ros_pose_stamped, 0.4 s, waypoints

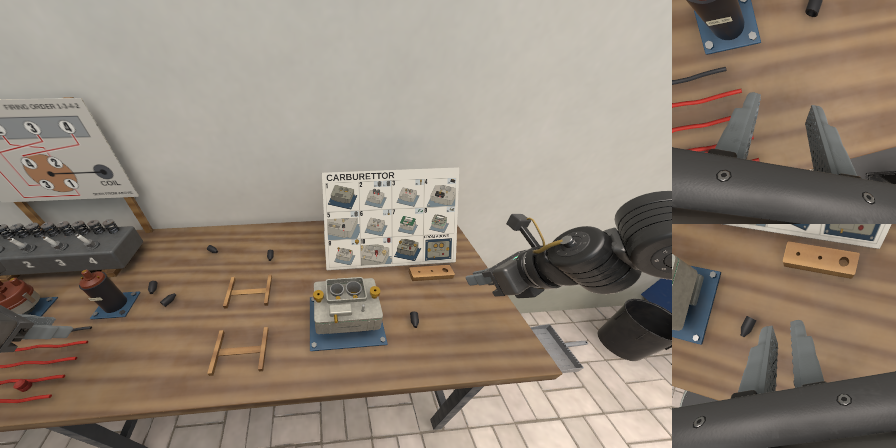R 520 -250 1036, 46 34 -82, 59 -81 0, 14. L 324 589 1003, 46 -8 -89, -24 -97 -4, 42. Base. Camera 135 10 1474, 77 9 -63, 12 -99 0
right_pose: {position: {x: 0.5195, y: -0.2497, z: 1.0356}, orientation: {x: -0.906, y: -0.297, z: -0.286, w: 0.093}}
right_gripper: {position: 0.0137}
left_pose: {position: {x: 0.3238, y: 0.5893, z: 1.0029}, orientation: {x: 0.964, y: -0.120, z: 0.238, w: 0.011}}
left_gripper: {position: 0.0419}
base: {forward: 0.0000, left: 0.0000, turn_left: 0.000}

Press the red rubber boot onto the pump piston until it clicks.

right_pose: {position: {x: 0.5197, y: -0.2497, z: 1.0358}, orientation: {x: -0.906, y: -0.297, z: -0.286, w: 0.093}}
left_pose: {position: {x: 0.2688, y: 0.6850, z: 0.9924}, orientation: {x: 0.955, y: 0.091, z: 0.280, w: -0.029}}
